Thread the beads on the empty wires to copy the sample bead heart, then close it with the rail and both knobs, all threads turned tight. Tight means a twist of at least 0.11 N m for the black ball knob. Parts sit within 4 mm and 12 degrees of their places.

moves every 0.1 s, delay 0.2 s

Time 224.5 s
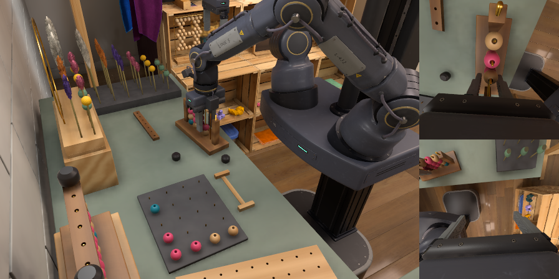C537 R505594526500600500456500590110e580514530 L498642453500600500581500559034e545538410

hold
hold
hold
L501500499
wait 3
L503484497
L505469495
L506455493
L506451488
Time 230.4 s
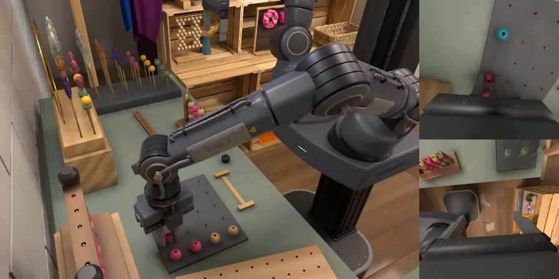C537 R505594526500600500456500590110e581514530 L478651357500600500581500558022e548557363

L505464519
L508469536
L510475548
L512483552
L513487554
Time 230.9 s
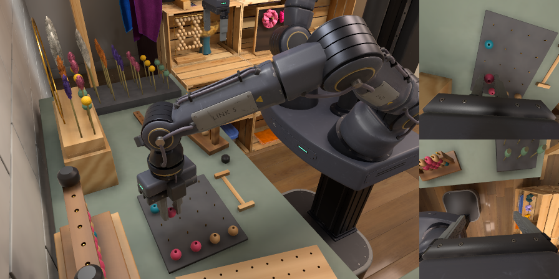C537 R505594526500600500456500590110e581514530 L481637370500600500581500559021e552545369

L512487555
L512487556
L512487556
L513487553
L512487553
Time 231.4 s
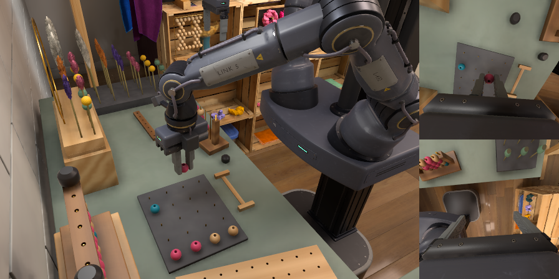C537 R505594526500600500456500590110e580514530 L486630398500600500581500559021e554535380

L512486553
L512487555
L512487554
L513489554e497497523
L513491555
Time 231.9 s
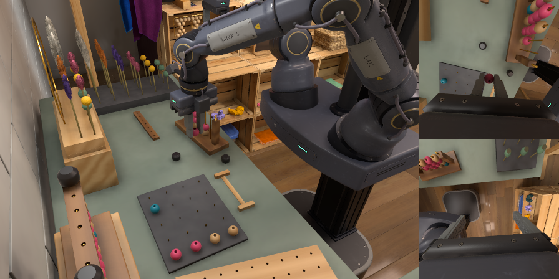C537 R505594526500600500456500590110e580514530 L492624426500600500581500559021e554530393

L512494552
L511496547
L509498535
L505499519
hold
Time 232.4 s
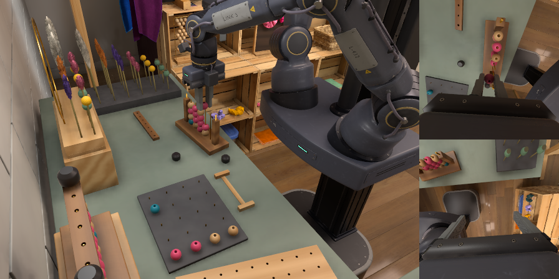C537 R505595526500600500456500590110e580514530 L497621451500600500581500559021e552530405

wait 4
L501499499
hold
hold
L502506499
L502514499
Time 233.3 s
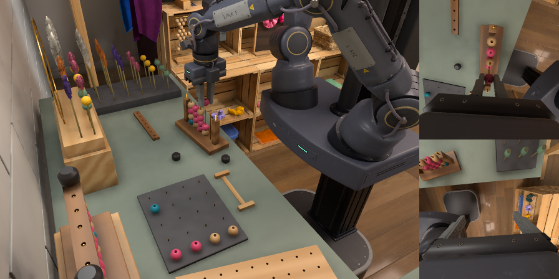C537 R505594526500600500456500590110e580514530 L498621453500600500581500558021e552530406

L502523498
L501528499
L501530499
L502527499500500500513
L502516499
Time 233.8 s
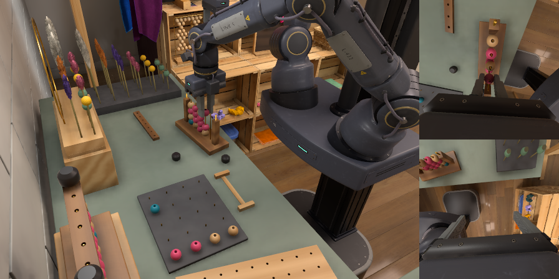C537 R505595526500600500456500590110e580514530 L498633453500600500581500559021e548534408

L501505500
hold
hold
hold
hold
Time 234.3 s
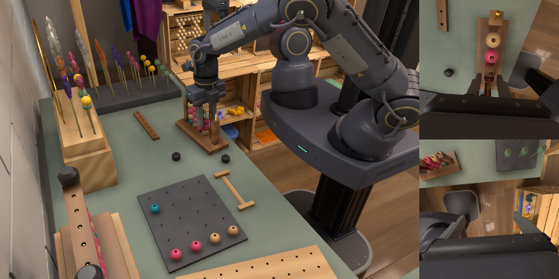C537 R505594526500600500456500590110e580514530 L498637453500600500581500558034e546536408

hold
L503485496
L506471492
L507461485
L507460476
L504472462
L500489451
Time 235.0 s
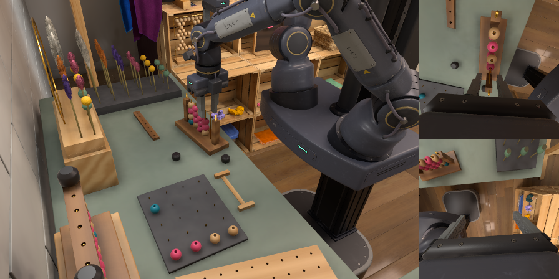C537 R505594526500600500456500590110e580514530 L500623447500600500581500558034e554529402

L498503447
L496508445
L497511446
L497513447
L498515447
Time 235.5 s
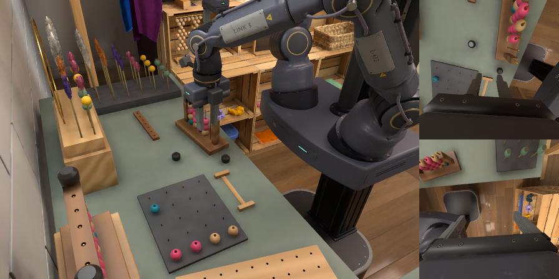C537 R505594526500600500456500590110e580514530 L498623420500600500581500558034e559527388

L498515448
L497515447
L497514449
L497515447
L497515448
